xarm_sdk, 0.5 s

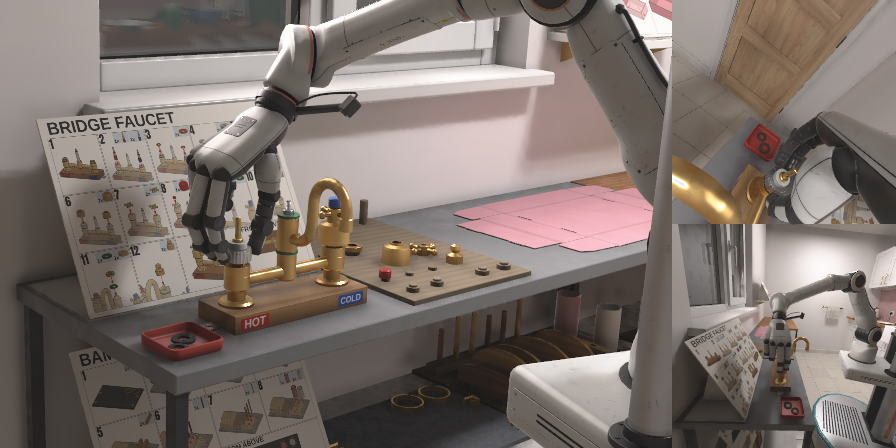R 512 436 115, 1 1 -100, -33 94 0, 42, tips 21 35 177, 34 98 178, 9 98 178, -14 57 93, -31 55 85. Base. Camera -927 921 559, 88 -39 -26, -39 -92 4
arm.set_servo_cartesian([511.7, 435.6, 114.9, 179.8, 0.5, -160.5])
arm.set_gripper_position(261)
arm.move_thumb(21.4, 34.6, 176.8)
arm.move_index(33.9, 97.5, 177.7)
arm.move_middle(9.4, 98.1, 178.4)
arm.move_ring(-14.0, 57.4, 93.3)
arm.move_little(-30.7, 55.0, 84.9)
base.move(0.0, 0.0, 0.0)

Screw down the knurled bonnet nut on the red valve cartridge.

arm.set_servo_cartesian([511.5, 436.1, 113.4, 179.9, -0.1, -124.0])
arm.set_gripper_position(263)
arm.move_thumb(21.2, 34.8, 176.8)
arm.move_middle(9.4, 98.0, 178.5)
arm.move_ring(-14.1, 57.6, 92.8)
arm.move_little(-30.4, 55.0, 84.9)
base.move(-0.2, 0.0, 0.0)
